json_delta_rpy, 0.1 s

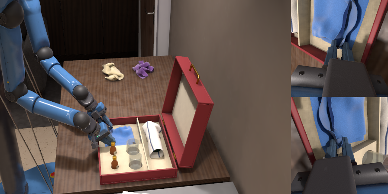R 453 -262 42, 57 25 -78, 81 1 59, 16. L 446 -136 42, 57 -23 -79, -81 -1 -59, 16. Base. Camera 420 -1666 1172, 12 84 -53, 99 -13 1

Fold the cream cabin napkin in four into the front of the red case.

{"right": {"position": {"x": -2.1, "y": -0.2, "z": 1.7}}, "left": {"position": {"x": -2.8, "y": 0.0, "z": 1.8}}}
